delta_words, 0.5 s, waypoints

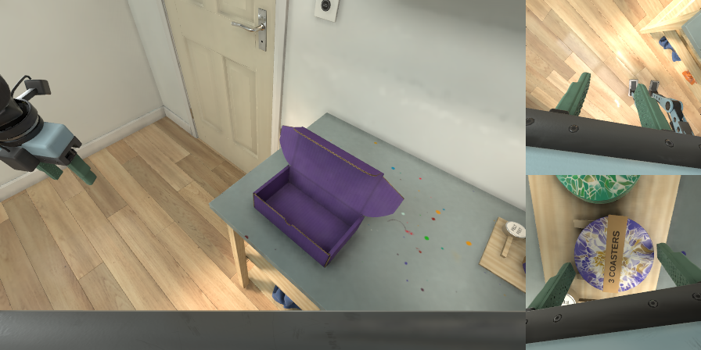R 650 579 208, 15 98 -9, -46 -2 -89, 110. L -358 369 312, 0 99 13, 99 2 -16, 60. Base. Head 0 50. Camera 616, 0 76 64, 100 0 0

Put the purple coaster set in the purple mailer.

R down 4 tipaway 0 close 7 L left 1 B500500500
